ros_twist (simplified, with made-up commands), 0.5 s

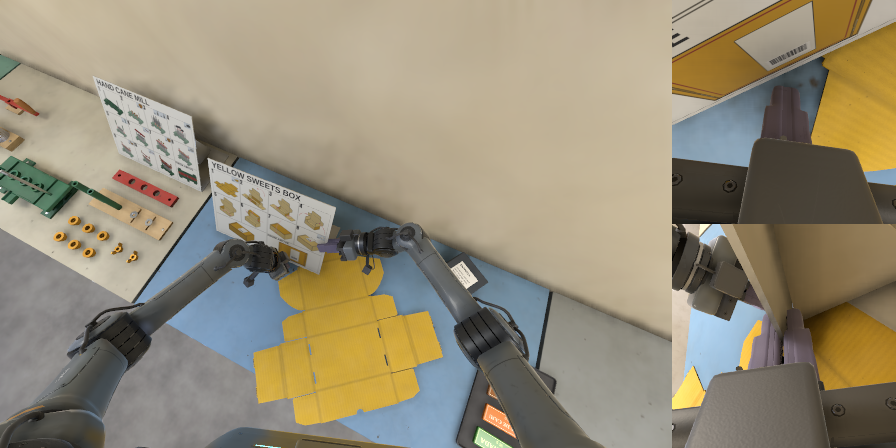R 453 73 124, -1 89 -46, 82 -26 -51, 7. L 396 206 14, 11 -15 -98, -79 -61 0, 0. Base. Camera 216 6 944, 36 4 -93, 10 -99 0

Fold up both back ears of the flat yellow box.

right_twist: {linear: {x: 0.000, y: 0.000, z: 0.000}, angular: {x: 0.00, y: 0.00, z: 0.00}}
right_gripper: {position: 0.000}
left_twist: {linear: {x: -0.008, y: -0.026, z: 0.005}, angular: {x: 0.00, y: 0.00, z: 0.00}}
left_gripper: {position: 0.000}
cmd_vel: {linear: {x: 0.000, y: 0.000}, angular: {z: 0.000}}
